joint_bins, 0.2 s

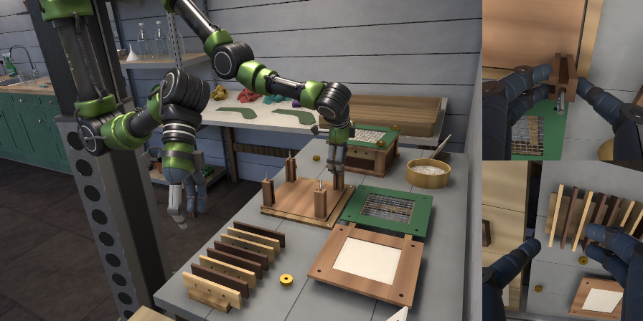R joints 19 -4 122 -36 -97 -125, 402 -400 202, 0 0 -100, -8 100 0, 45, tips 0 -31 145, 12 31 146, -12 31 146. L joints -21 39 41 -39 -87 -78, 651 77 87, -2 -1 -100, 22 97 -1, 20, tips 0 19 145, 12 -18 146, -12 -18 146. Torso joints 788. Base. Camera 715 -913 565, -32 86 -40, 95 31 -10

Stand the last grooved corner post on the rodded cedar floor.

120 127 121 125 124 145 58 128 137 128 128 119 128 128 119 128 128 129 126 128 129 129 12 128 141 134 128 116 133 128 116 133 128 128 128 128
